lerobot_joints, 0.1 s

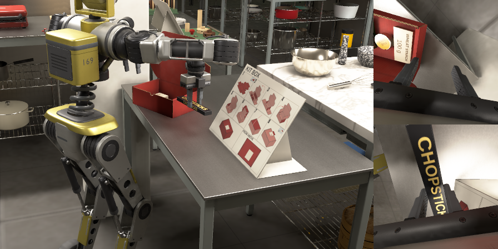R joints 103 71 -117 134 -96 78 -11, 303 -259 914, -3 -1 -100, 96 -28 -2, 32. L joints 68 54 -70 120 -103 91 -117, 392 187 938, 9 -8 -99, 0 100 -8, 67. Torso joints 423. Base. Camera -1069 -1391 1583, 70 60 -39, 66 -75 2
{"right_j1.pos": 102.6, "right_j2.pos": 70.7, "right_j3.pos": -116.9, "right_j4.pos": 133.7, "right_j5.pos": -96.2, "right_j6.pos": 77.5, "right_j7.pos": -11.0, "right_grip.pos": 29, "left_j1.pos": 67.7, "left_j2.pos": 54.0, "left_j3.pos": -70.3, "left_j4.pos": 120.5, "left_j5.pos": -103.0, "left_j6.pos": 91.1, "left_j7.pos": -116.5, "left_grip.pos": 61, "t1.pos": 422.8, "forward.pos": 0.0, "left.pos": 0.0, "turn_left.pos": 0.0}

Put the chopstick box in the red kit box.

{"right_j1.pos": 103.1, "right_j2.pos": 58.4, "right_j3.pos": -114.5, "right_j4.pos": 130.0, "right_j5.pos": -91.8, "right_j6.pos": 75.9, "right_j7.pos": -5.6, "right_grip.pos": 0, "left_j1.pos": 67.6, "left_j2.pos": 54.0, "left_j3.pos": -70.3, "left_j4.pos": 120.4, "left_j5.pos": -103.0, "left_j6.pos": 91.0, "left_j7.pos": -116.6, "left_grip.pos": 61, "t1.pos": 423.1, "forward.pos": 0.0, "left.pos": -0.1, "turn_left.pos": 0.0}
